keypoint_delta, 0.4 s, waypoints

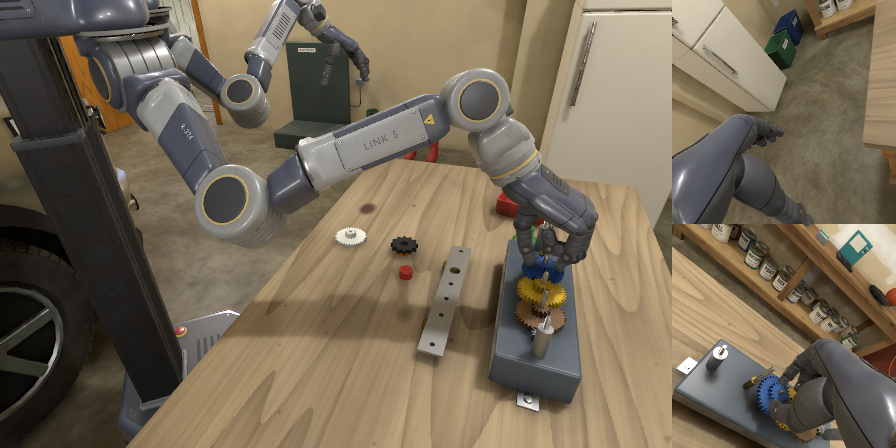R 261 334 420, 2 100 -2, 92 -3 -40, 9, tips 15 29 124, 15 64 126, 7 43 74, -10 40 66, -22 39 59. L 13 243 1108, 0 100 0, -95 0 -32, 96, tips 15 12 123, 21 -106 124, 4 -106 125, -13 -107 122, -28 -104 102. Base. Camera 429, -3 53 85, 100 5 0

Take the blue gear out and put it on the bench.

R500501500508499497491499504t501507498i501491497m500500497r500500497l501500497 L500500500 B500500500
